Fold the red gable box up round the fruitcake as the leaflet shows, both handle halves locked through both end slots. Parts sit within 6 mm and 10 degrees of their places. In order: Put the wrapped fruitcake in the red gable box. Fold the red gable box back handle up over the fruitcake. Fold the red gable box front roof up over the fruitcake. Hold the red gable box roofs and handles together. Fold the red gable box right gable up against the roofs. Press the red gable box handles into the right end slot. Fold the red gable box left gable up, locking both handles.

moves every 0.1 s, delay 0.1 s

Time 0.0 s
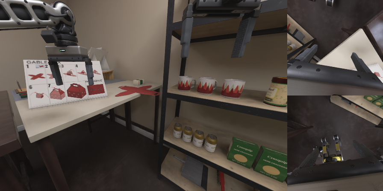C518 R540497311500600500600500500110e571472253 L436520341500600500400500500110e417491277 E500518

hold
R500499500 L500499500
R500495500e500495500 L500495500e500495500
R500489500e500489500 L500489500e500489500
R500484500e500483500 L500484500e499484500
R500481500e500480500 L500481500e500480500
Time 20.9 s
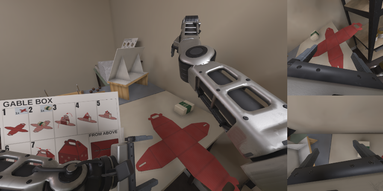C529 R563528417516579559573530439110e538514321 L509582295578543545509564424110e399533264 E478529

R520562484484508506500e508515507
R518558482484508505500e509514505
R514553481485507505500e508513503
R511548480486506505500e507513503
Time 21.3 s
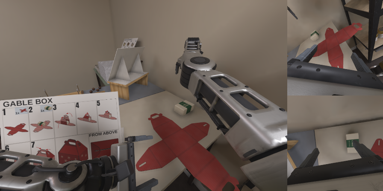C529 R572555410514592536563520425110e542521323 L510582294578543545509564424110e399533264 E478529

R509543480488506504500e505512504
R507538481489505503500e504510503
R506533483490504503500e505509502
R505528484491503502500e505508503
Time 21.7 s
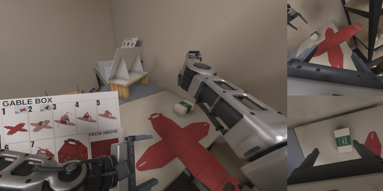C529 R575572401511598518556509417110e544526324 L510581294578542545509564424110e399532264 E478529

R504524486492503502500e505506501
R502519489494502502500
R501514491495502502500
R501510493
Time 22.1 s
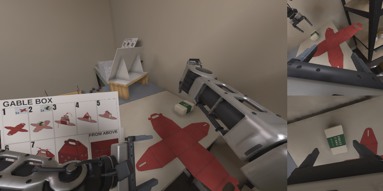C529 R577582396508599507552502415110e546529325 L510582294578542545509564424110e399533264 E478529

R500505497498500500500
R500501499499500500500
hold
hold
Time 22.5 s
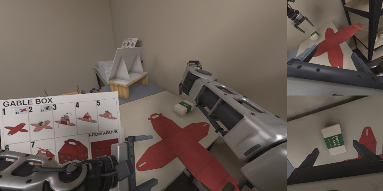C529 R577584394507600504551500414110e546530325 L510582294578543545509564424110e399533264 E478529

hold
R499511501500498500500 L511506500
R498523502500497500500 L524512500
R499533502500497500500 L534518500
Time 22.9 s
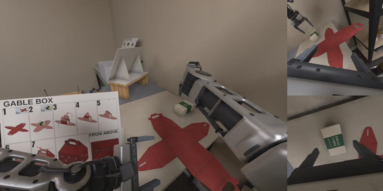C529 R577587395507600504553500415110e546531325 L513584295578542545509564424110e401534266 E478529

R500535502500497500500e502516501 L538521501
R500532502e506514500 L541521500
R501527502500499500488 L541521500
R501521501 L541522500
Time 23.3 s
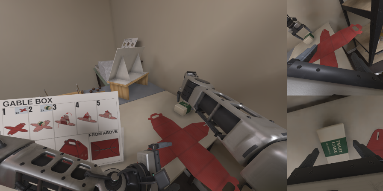C529 R577601396507600505556500417110e548538326 L530592295578543545509564424110e416544276 E478529

R501514501501500500473 L539521499
L535518499
R500503500500500500500 L529516500
L521512500e520516499
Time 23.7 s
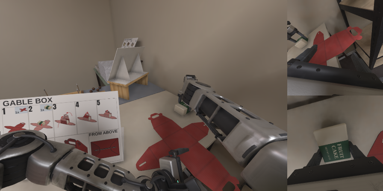C529 R577605396507600505556500417078e549541326 L546600295578542545510564424110e433554280 E478529

L514508500e512512498
L507504500e506505499
Le502501500
hold
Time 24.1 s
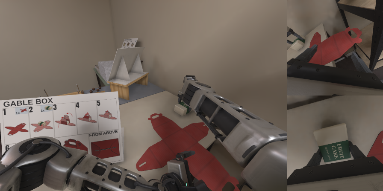C529 R577606396507600505556500417078e550542326 L551604295578542545509564424110e440559280 E478529

L500500501
hold
Re498507499
hold
Re500513499
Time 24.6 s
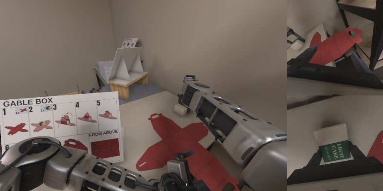C529 R577606396507600505556500417078e549542326 L551604295578542545509564424110e440559280 E478529

hold
Re500513498
Re502515498
Re502513498
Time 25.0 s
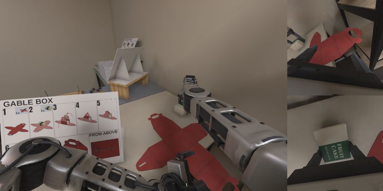C529 R577606396507600505556500417078e550547325 L551604295578542545509564424110e440559280 E478529

Re504511498
Re505511498
Re505511498
Re506511498
